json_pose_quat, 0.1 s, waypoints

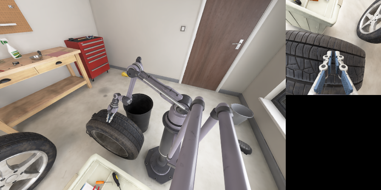R 520 82 688, 17 50 -85, 93 21 32, 8. Camera 37 403 1396, 33 -69 -64, -90 -43 0
{"arm": {"position": [0.520, 0.082, 0.688], "rotation": [0.083, -0.571, -0.773, -0.265], "gripper": 0.008}}

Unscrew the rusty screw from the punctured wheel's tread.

{"arm": {"position": [0.521, 0.081, 0.685], "rotation": [0.086, -0.569, -0.774, -0.264], "gripper": 0.009}}
